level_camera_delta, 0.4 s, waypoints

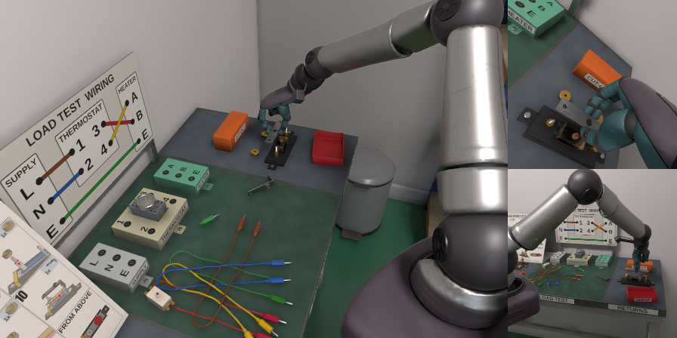R 33 627 854, 1 100 -1, -94 1 35, 17, tips 15 31 124, 23 63 125, 6 62 125, -10 43 56, -22 41 51. Camera 696, -3 67 74, 100 4 0

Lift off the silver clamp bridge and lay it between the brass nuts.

R457542515498497501486t501515496i499493498m500492497r500500501l500500500
